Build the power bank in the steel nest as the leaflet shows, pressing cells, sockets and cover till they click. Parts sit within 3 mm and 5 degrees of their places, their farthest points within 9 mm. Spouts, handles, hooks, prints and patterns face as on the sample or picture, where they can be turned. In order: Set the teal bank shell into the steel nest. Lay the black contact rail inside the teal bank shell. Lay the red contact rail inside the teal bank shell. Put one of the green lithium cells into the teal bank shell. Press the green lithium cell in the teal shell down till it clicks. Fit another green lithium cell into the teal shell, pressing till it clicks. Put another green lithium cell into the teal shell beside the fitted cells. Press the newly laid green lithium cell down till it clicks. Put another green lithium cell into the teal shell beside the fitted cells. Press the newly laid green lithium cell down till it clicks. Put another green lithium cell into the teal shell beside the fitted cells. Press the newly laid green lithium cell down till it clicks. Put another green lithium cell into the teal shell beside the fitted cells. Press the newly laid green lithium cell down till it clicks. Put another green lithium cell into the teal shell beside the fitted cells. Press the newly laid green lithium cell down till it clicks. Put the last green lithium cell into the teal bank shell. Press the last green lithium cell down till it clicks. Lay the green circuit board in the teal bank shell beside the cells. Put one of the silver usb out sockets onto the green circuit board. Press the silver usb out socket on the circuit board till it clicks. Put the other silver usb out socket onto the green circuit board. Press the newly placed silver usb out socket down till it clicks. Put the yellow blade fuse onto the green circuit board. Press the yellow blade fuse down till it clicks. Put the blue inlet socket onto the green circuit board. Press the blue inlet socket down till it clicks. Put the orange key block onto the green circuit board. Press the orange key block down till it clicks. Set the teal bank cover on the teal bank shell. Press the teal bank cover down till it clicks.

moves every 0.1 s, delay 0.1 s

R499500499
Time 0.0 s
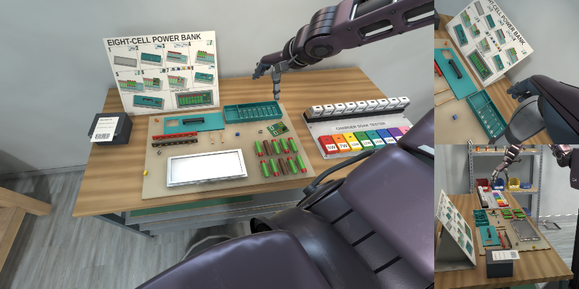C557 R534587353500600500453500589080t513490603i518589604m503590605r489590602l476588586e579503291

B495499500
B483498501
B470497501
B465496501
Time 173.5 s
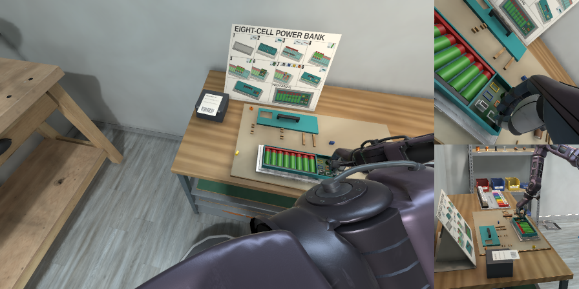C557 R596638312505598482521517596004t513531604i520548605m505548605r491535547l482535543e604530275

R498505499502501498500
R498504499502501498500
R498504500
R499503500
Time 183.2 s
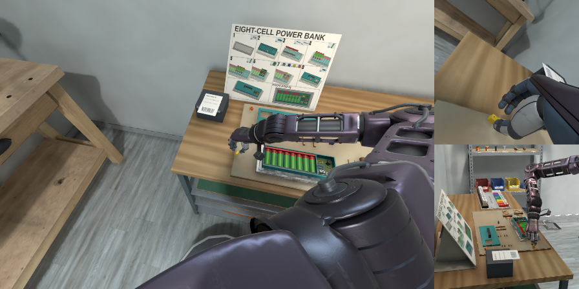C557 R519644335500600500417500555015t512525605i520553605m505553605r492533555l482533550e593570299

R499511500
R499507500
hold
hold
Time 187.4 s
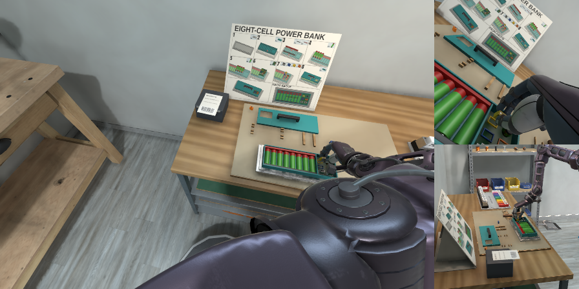C557 R591638323494598519521482596003t512532604i521548605m506549605r491535547l482535543e608539270

R498500501
hold
hold
hold
R499502500500503500500
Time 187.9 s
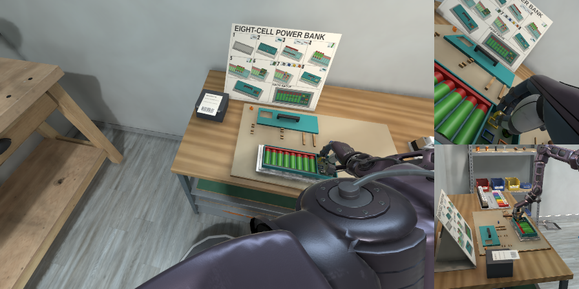C557 R591638324494598519521483596004t513532605i521548605m506548605r491536547l482535543e608539270

R499504500501505501500
R499505499501506501500
R499505500501505501500
R498504500
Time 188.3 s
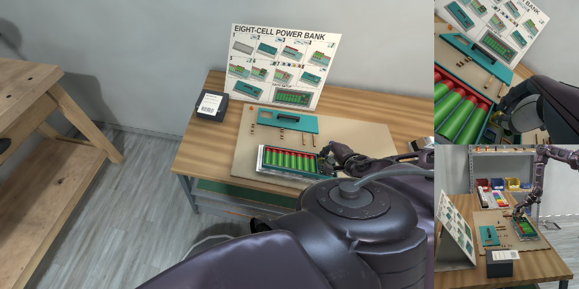C557 R591639323494598520526482595004t513532605i521548605m506548605r491536547l482535543e608541271

R498503500500501500500
R499502500
hold
hold
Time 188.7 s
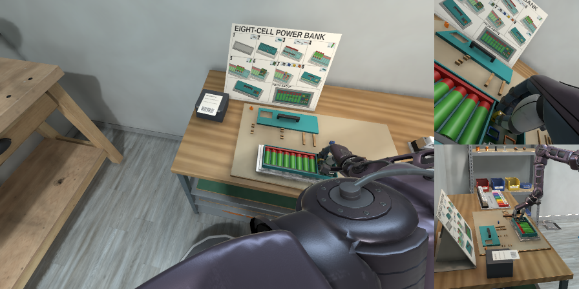C557 R591641323494598521529482594004t513532605i521548605m506548605r491536547l482535543e608542273

R500500499
R500500498
hold
R499500500496501498500
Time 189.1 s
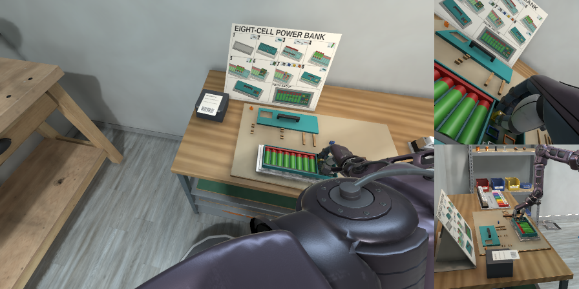C557 R591641323494598521529482594004t513532605i521548605m506549605r491536547l482535543e608542272

R499500501492500497500
R498500501492500497500
R498500501494500497500
R497500500497500496500
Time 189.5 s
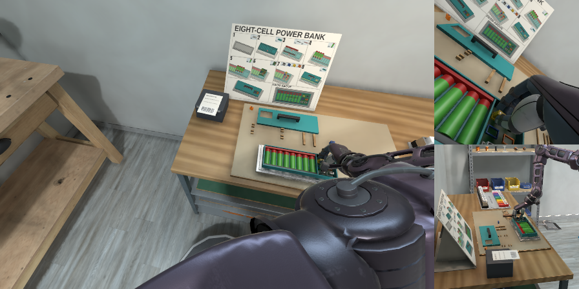C557 R591641323497599513529488595004t513532605i521548605m506548605r491536547l482535543e607541274

R497500500498500496500
hold
R499500500500500499500
hold
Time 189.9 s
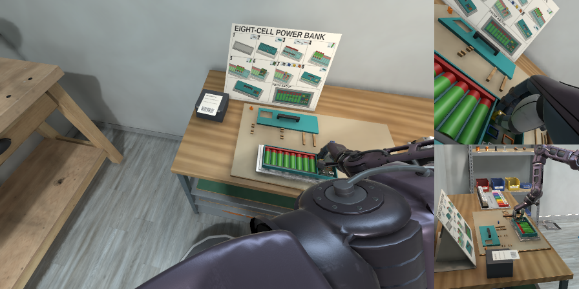C557 R591641323501600510529490595004t513532605i521548605m506548605r491536547l482535543e607541275

hold
Rt501508497i499496498m499496498
Rt500503499i499499499m500499499
Rt500499500i500501500m500501500
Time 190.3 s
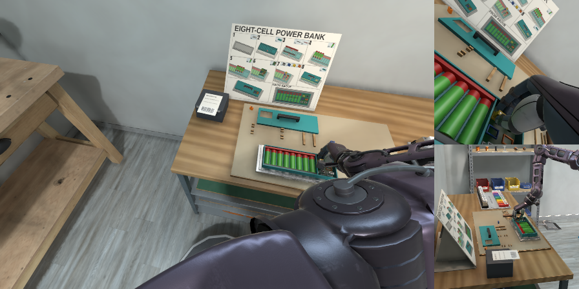C557 R591641323501599510529490595004t513532605i521548605m506549605r491536547l482535543e607541275

Rt500497500i500503500m500503500
Rt500497500i500503500m500504500
Rt500497500
hold
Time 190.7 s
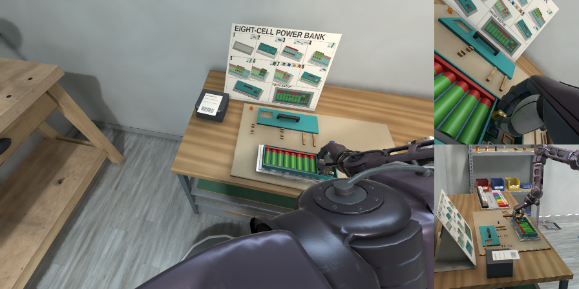C557 R591641323501599510529490595009t513529605i520551605m506551604r491536547l482535543e607541275

R499496501
R499493501m501503501
R499491501t500499500m500501501
R498491500m500499500r500499504l500499503
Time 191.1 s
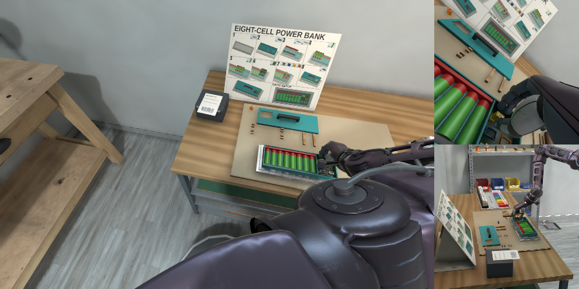C557 R591640323501599510529490595012t513527605i520552605m506553605r491536547l482535543e607540274

Rm499498500r500499503
Rr500498504l500498505
Rr500499504
Rl500500502
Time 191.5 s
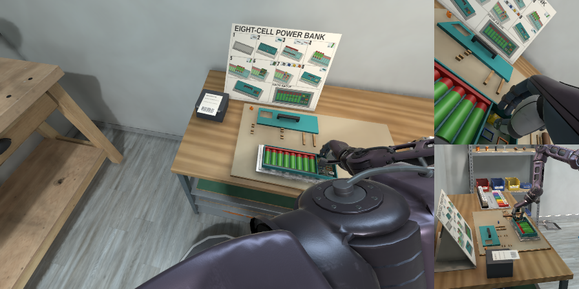C557 R591638323501599510528490595012t513527605i520552605m505552605r491534551l481533547e607538273

Rr500501503l501500501
R499498500499499501500r500500502l501500501
R499496501497498502500
R499495501495496503500l500500501
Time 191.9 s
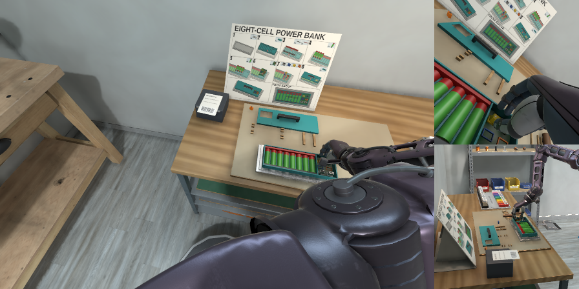C557 R591638323500600509528491596012t513527605i520552605m505551605r492534555l482533549e607538273

R499495501494496503500
R499496501496497503500
hold
hold
